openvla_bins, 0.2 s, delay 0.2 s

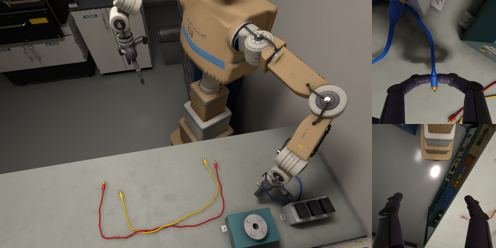R -226 -236 900, 3 55 83, 52 71 -49, 126, tips 0 -74 146, 0 74 147. L 333 283 884, -1 53 85, -75 56 -35, 7, tips 0 12 129, 0 -12 129. Base. Camera 941, -3 -56 -83

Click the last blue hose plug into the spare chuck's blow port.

128 128 128 128 128 128 255 128 128 128 128 128 128 127 126 127 128 125 123 0 128 128 128 128 128 128 128 128 128
